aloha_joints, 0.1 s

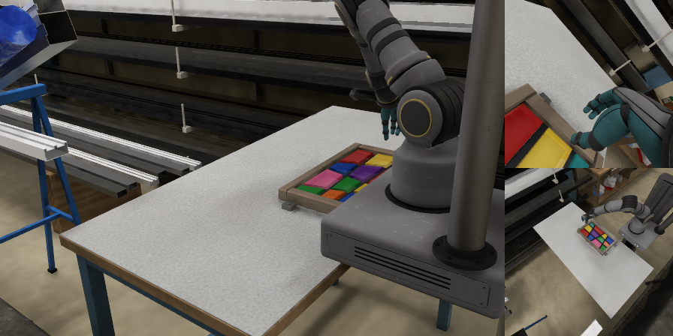R joints 15 45 -43 106 13 12 36, 325 -418 90, 0 0 -100, 1 -100 0, 38, tips 13 14 105, 18 66 106, 3 64 105. Torso joints 583. Base. Camera -242 851 575, 59 -70 -39, -77 -63 -4
[0.265, 0.782, -0.758, 1.842, 0.225, 0.204, 0.620, 0.47, 0.013, 0.014, 0.105, 0.018, 0.066, 0.106, 0.003, 0.064, 0.105, 0.583, 0.000, 0.000, 0.000]

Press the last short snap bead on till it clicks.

[0.265, 0.608, -0.822, 1.943, 0.164, 0.231, 0.543, 0.62, 0.012, 0.008, 0.104, 0.018, 0.071, 0.106, 0.003, 0.071, 0.105, 0.583, 0.000, 0.000, 0.000]
